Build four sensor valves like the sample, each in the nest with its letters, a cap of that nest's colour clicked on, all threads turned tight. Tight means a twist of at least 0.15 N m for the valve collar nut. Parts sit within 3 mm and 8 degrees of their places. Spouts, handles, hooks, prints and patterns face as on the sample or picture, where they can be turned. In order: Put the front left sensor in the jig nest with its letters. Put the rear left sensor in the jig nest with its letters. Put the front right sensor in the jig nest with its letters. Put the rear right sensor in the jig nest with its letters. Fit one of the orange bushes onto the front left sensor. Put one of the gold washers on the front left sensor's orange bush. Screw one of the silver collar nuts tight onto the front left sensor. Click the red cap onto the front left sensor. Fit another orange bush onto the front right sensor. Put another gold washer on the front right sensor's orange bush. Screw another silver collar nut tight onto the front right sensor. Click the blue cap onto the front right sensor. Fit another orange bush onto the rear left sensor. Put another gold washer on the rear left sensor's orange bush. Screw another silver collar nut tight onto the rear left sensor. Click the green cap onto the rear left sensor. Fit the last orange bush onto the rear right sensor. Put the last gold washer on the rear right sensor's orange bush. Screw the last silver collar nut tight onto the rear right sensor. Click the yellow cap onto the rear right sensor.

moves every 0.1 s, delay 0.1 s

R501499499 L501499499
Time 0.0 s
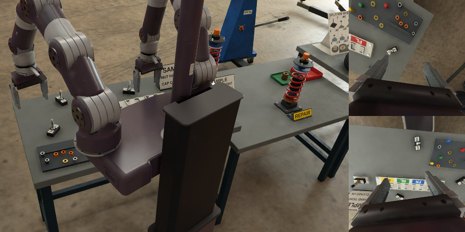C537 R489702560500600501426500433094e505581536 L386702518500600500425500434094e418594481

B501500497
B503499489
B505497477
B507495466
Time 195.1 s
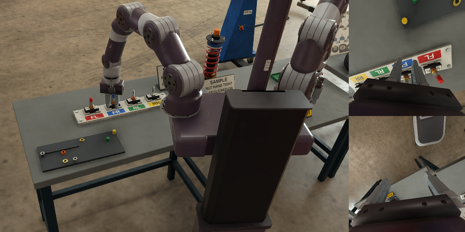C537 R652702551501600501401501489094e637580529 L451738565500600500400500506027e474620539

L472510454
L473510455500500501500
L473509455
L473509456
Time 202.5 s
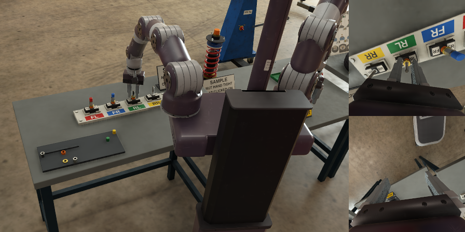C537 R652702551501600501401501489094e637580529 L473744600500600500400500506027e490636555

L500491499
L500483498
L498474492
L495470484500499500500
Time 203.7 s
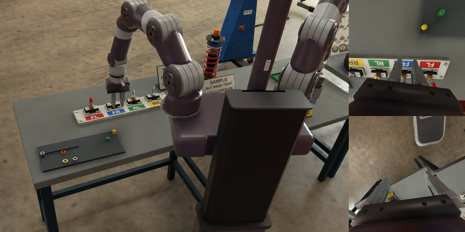C537 R652702551501600500401501489094e637580529 L458735568500600501405500469027e478617539

L479507450499475500500
L479507450500475501500
L480507449500475501500
L480507449499475500500
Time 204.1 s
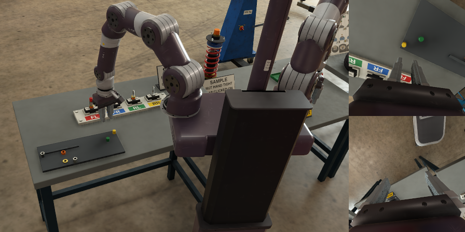C537 R652702551501600500401501489094e637580529 L449739547500600501423501436027e468616528

L479507449499475500500
L479507450499475501500
L479507449499475501500
L480508450500476500500
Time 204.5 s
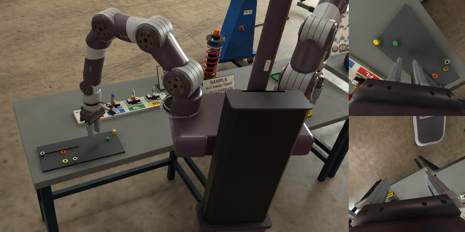C537 R652702551501600501401501489094e637580529 L439742526500600501451501413027e458618515

L480507450500479500500
L480506452499483501500
L483506459499487501500
L487505469499492501500
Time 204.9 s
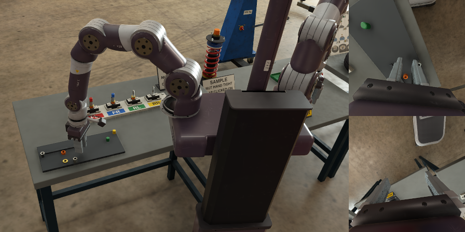C537 R652702551501600501401501489094e637580529 L429746503500600501483501402027e451621499

L492505481499496500500
L497505491
hold
L500501500
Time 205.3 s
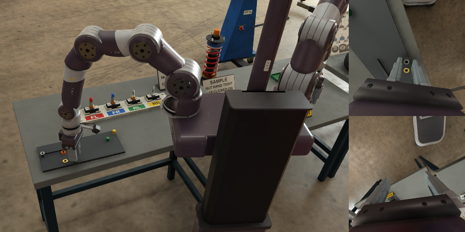C537 R652702551501600501401501489094e637580529 L426748496500600500488500401027e449625492

hold
L500499500
hold
hold
hold
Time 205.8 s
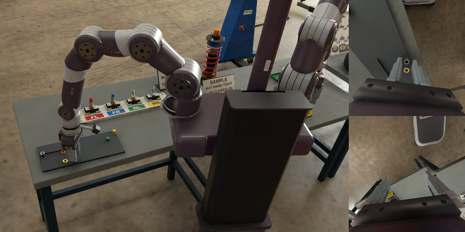C537 R652702551501600501401501489094e637580529 L425748496500600500488500401027e449625492

hold
hold
L502499500
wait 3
L501502500
L501505500
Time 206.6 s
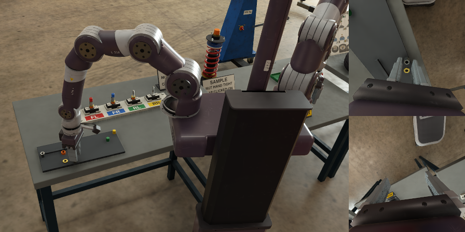C537 R652702551501600501401501489094e637580529 L426748496500600500488500401027e449625493

L501507500
L501508500
L500507500
L500505500
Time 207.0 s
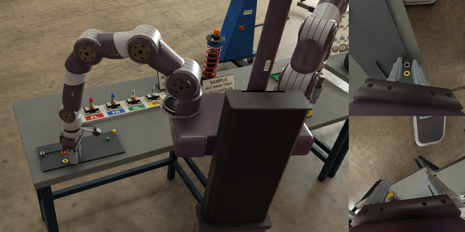C537 R652702551501600501401501489094e637580529 L426751496500600500488500401027e448628493

hold
L501500499500500501482
hold
hold
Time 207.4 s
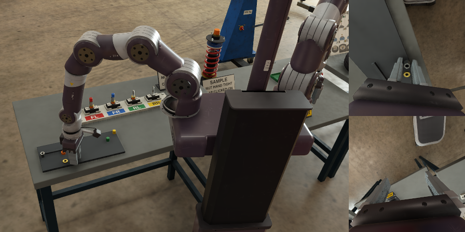C537 R652702551501600501401501489094e637580529 L426753496499600500488500401014e448629493

hold
L501498501
L502491503500500500495
L504485507500499500500
L510484521500496500500
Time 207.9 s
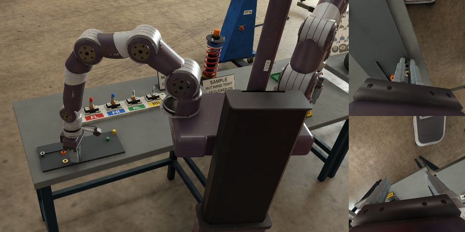C537 R651702551501600501401501489094e637580529 L426751497499600500488500401013e448628493

L516487535500492499500
L519489545500487499500
L521490550501482500500
L522490552501477500500
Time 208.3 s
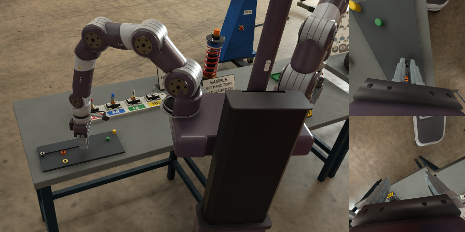C537 R652702551501600501401501489094e637580529 L433745513499600499503499400013e452622504

L522490552501474500500
L523490551501473499500
L522490551501473499500
L522490551501473500500
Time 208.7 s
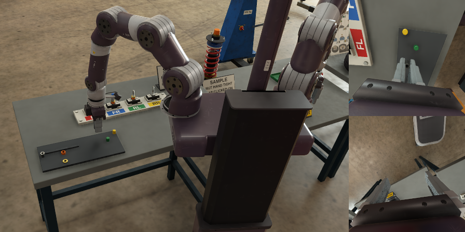C537 R652702551501600501401501489094e637580529 L443741535499600500540500409013e461618520

L522490552501472500500
L522491552501472499500
L522491551501473499500
L522490551501473500500
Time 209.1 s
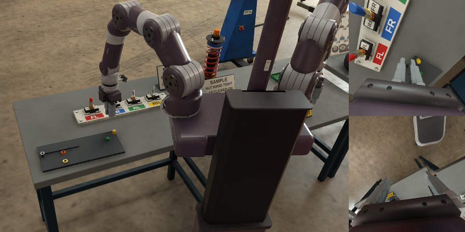C537 R652702551501600501401501489094e637580529 L453738557500600500574500432013e471617533

L521490551501473500500
L521490551501473500500
L522490552501474500500
L521490551501478500500
